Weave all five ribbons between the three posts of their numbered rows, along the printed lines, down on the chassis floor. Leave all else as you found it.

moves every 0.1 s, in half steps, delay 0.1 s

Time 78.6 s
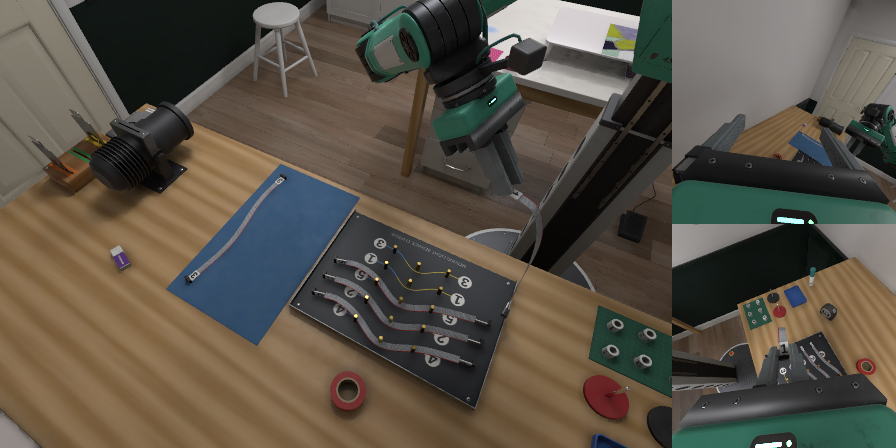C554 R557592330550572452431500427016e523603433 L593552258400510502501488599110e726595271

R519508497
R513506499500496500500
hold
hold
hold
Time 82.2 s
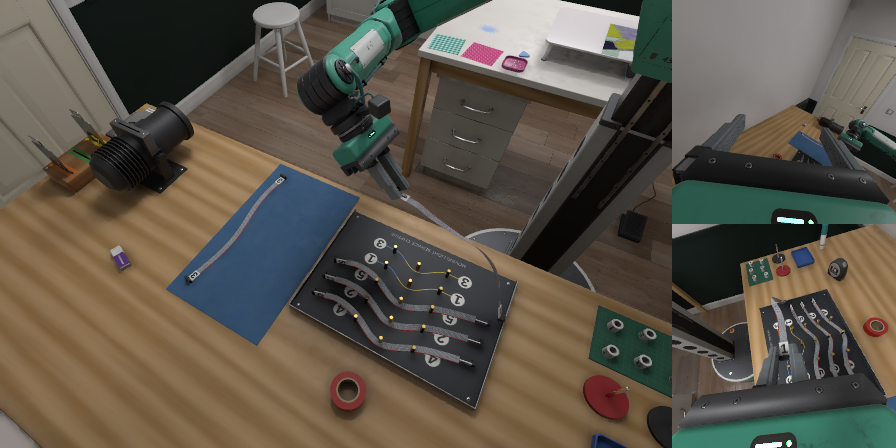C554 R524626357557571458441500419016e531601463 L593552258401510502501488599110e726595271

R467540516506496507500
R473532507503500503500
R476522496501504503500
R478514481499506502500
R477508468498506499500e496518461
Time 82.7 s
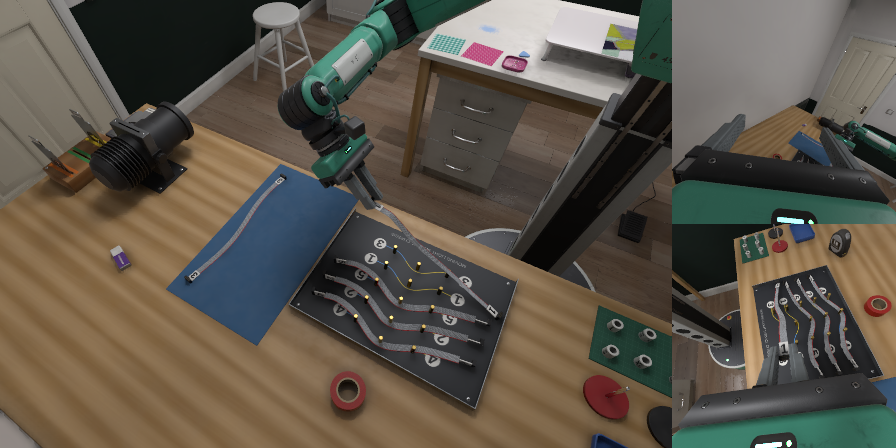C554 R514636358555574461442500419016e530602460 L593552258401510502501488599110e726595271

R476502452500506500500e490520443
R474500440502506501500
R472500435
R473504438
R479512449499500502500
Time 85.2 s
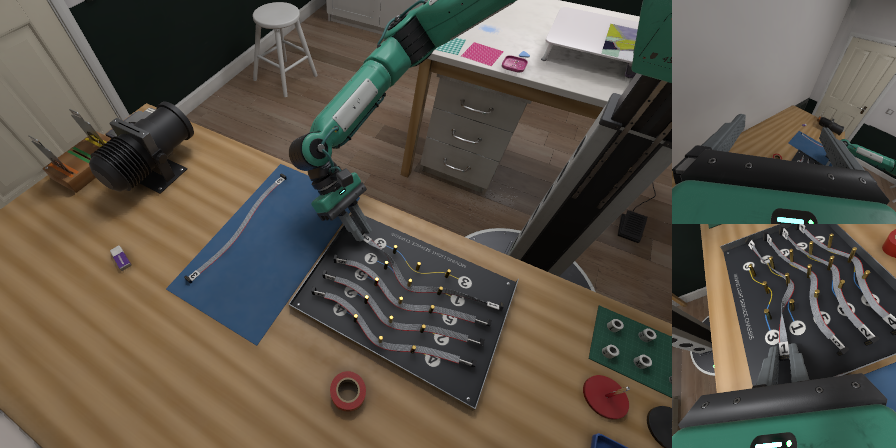C554 R512671364551572453432500426016e541612461 L593552258401510502501488599110e726595271

R485502495499492502500
R484498493501486503500
R483498490502482501500
R482496487500480500500
R482496486500480500500
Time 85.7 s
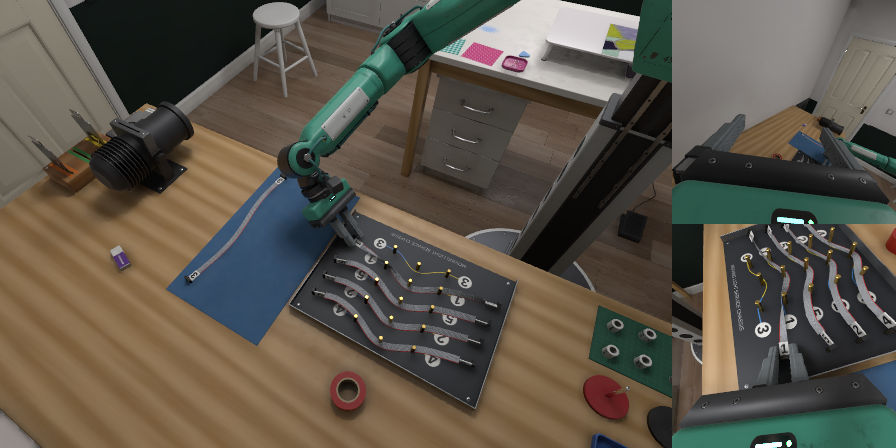C554 R506672362556572459441500419016e535611451 L593552258401510502501488599110e726595271

R486498487500480500500
R488498488500482500500
R492496490499486502500
R494496493499492502500
R499498497502496501500
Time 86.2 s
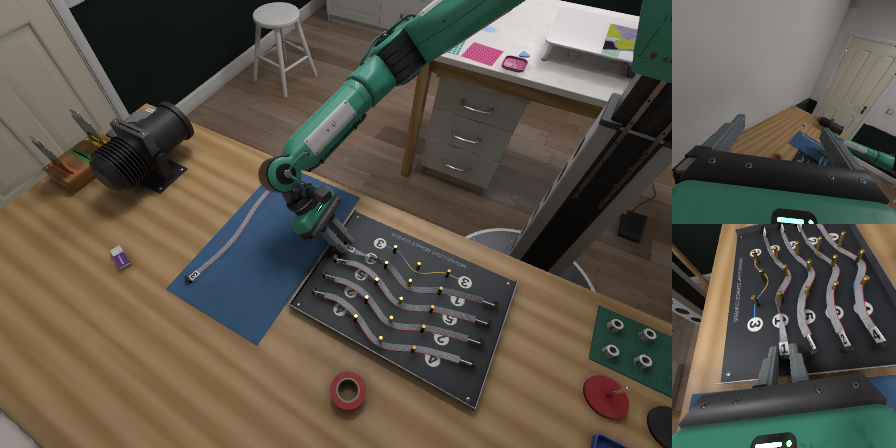C554 R503672359562572468455499411016e531610441 L593552258401510502501488599110e726595271

hold
hold
hold
hold
hold
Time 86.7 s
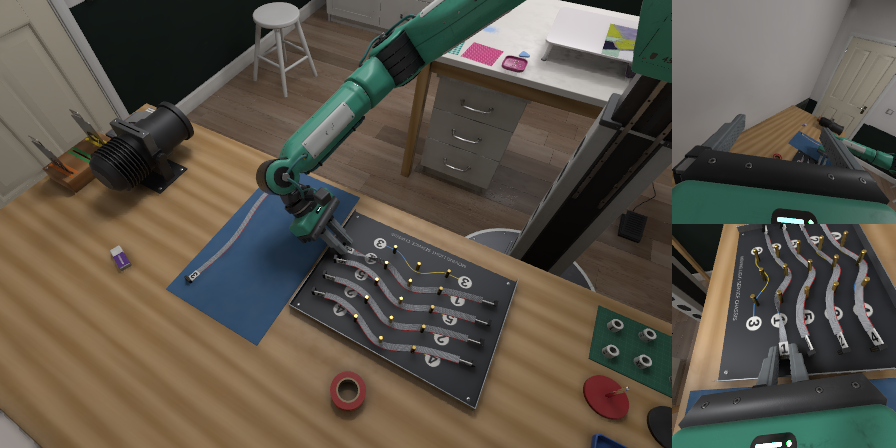C554 R502672358562572469456500410016e531610441 L593552258401510502501488599110e726595271

hold
hold
R502498501500500500511
hold
hold
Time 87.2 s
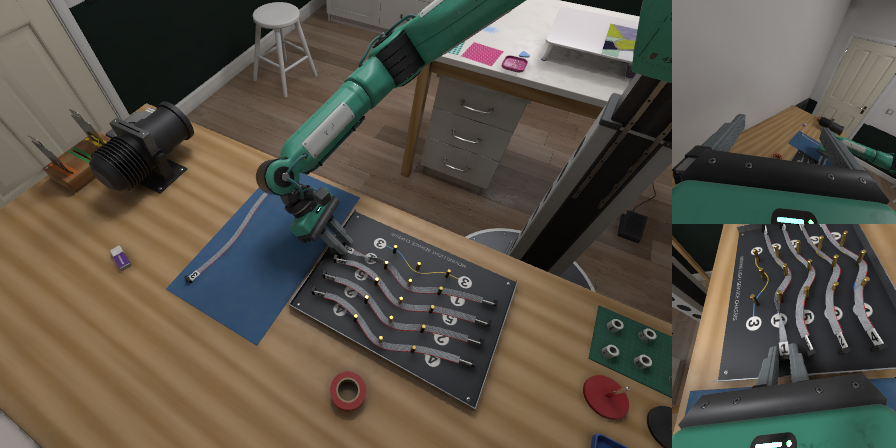C554 R502672358562572469456500410027e531610440 L593552258401510502501488599110e726595271

hold
hold
hold
hold
hold
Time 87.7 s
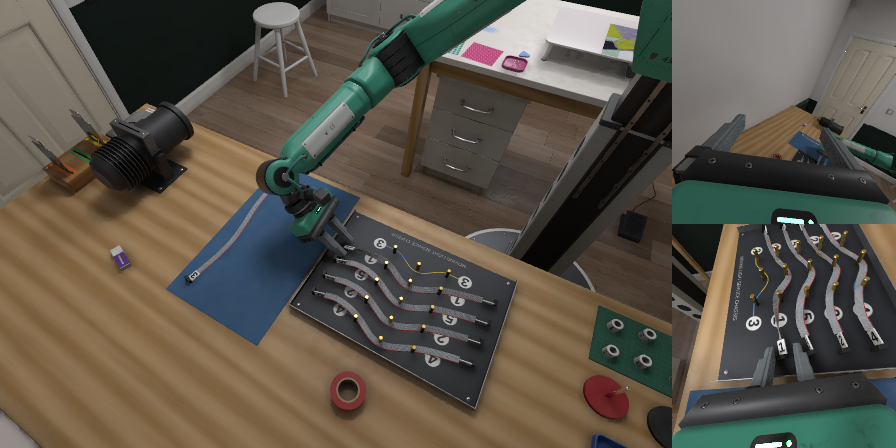C554 R502672358562572469456500410027e531610440 L593552258401510502501488599110e726595271

hold
hold
hold
hold
hold
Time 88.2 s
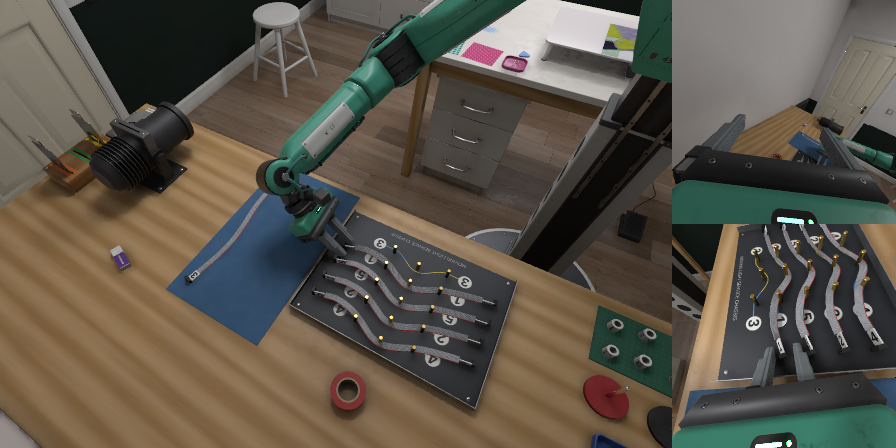C554 R502672358562572469456500410027e531610440 L593552258401510502501488599110e726595271

R502488501500500500504
R501474503
R499456506499506502500
R496446509497514501500
R493454515498524499500e508496541
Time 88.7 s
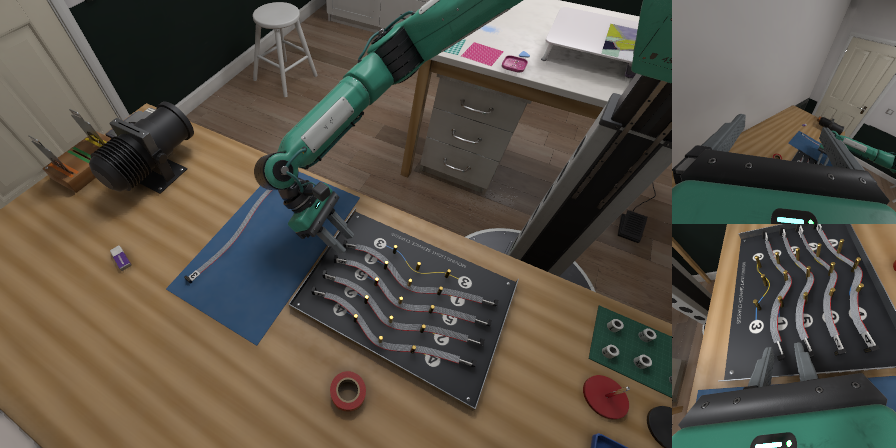C554 R502666359561572467453500412031e530608446 L593552258401510503501488599110e726595271

R488470521498532499500
R486482522498536499500
R482488520498534499500
R485494519498534499500
R487494520500536500500
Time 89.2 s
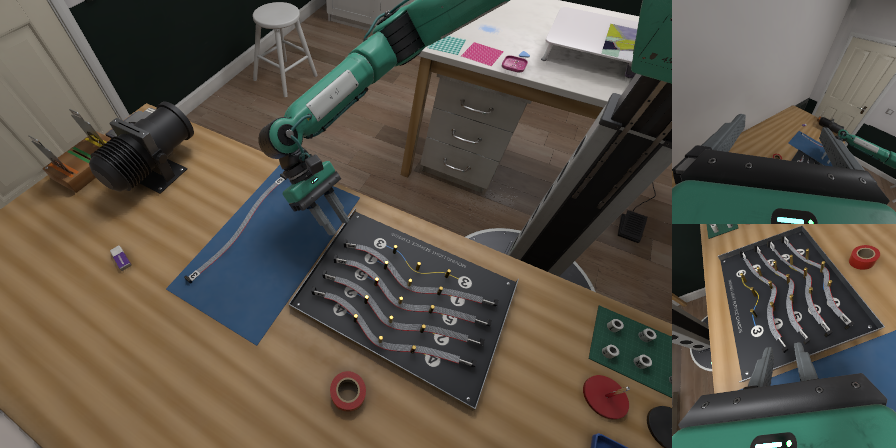C554 R497660364549571449429499430031e535607460 L593552258401510502501488599110e726595271

R484494521500536500500
R484492521498536499500e528504535
R484494521498536499500e531506534
R483494523500536500500e529504533
R483494523500534500500e529502533
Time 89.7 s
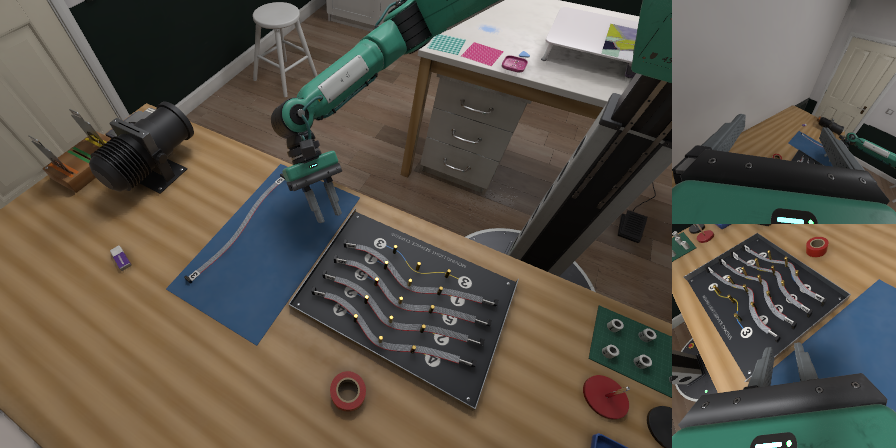C554 R492658370529571436409499459031e543607471 L593552258401510503501488599110e726595271

R484494526498534499500
R483494528498536499500
R481492529499536502500
R479492532499534502500
R477494536498536499500
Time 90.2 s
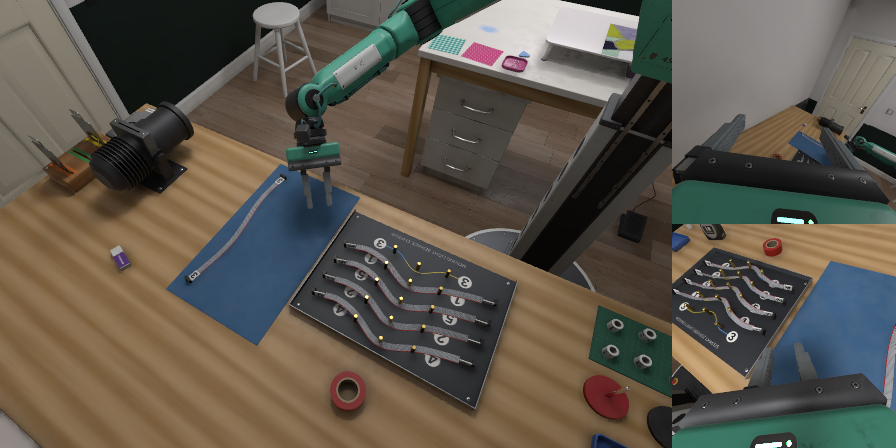C554 R486657377506570429400499491031e551607480 L593552258401510503501488599110e726595271

R477494538498536499500
R475494541499536502500
R472494547499536502500
R470494552498534499500e533506515
R464492561497534501500
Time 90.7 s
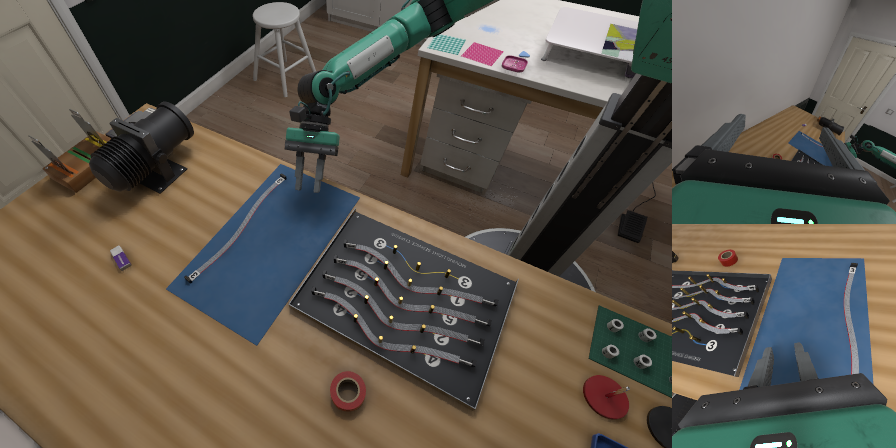C554 R479656389482569430403500525031e560607487 L593552258401510503501488599110e726595271

R461494568499536502500
R460498574499536502500
R457504577499534502500
R460518570499530502500
R465526554499526502500
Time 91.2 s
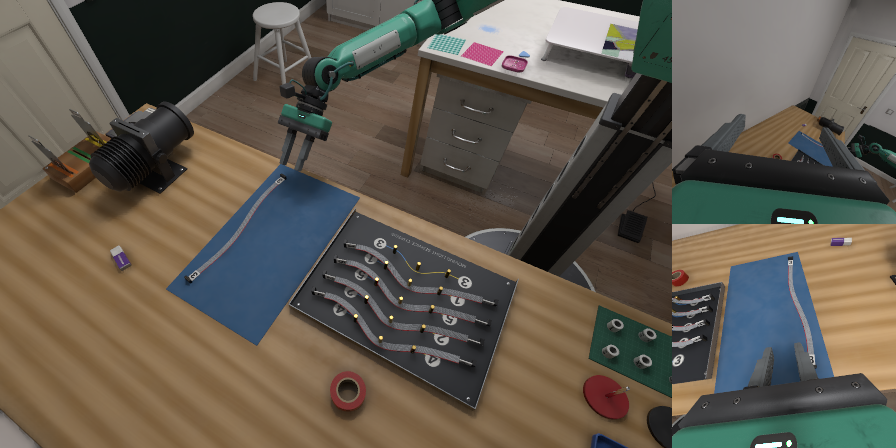C554 R467656408460568438416500554031e568608490 L593552258401510502501488599110e726595271

R480528530500516500500
R491522509500506500500
R499512502
R502502501
hold
